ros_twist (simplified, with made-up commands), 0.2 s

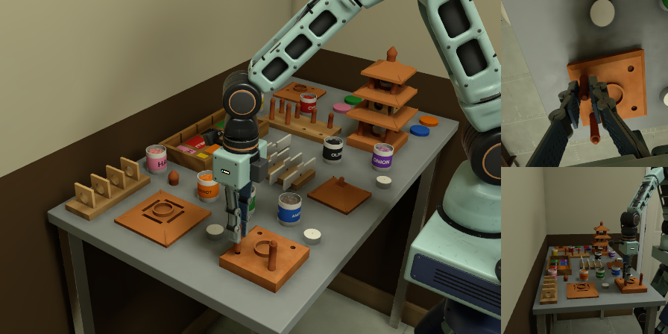R 408 241 87, 0 1 -100, 5 -100 -1, 15. Base. Camera -94 974 748, 47 -72 -51, -82 -56 4

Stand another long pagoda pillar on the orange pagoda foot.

twist: {linear: {x: -0.004, y: 0.000, z: -0.019}, angular: {x: 0.00, y: 0.00, z: 0.00}}
gripper: {position: 0.010}
cmd_vel: {linear: {x: 0.000, y: 0.000}, angular: {z: 0.00}}
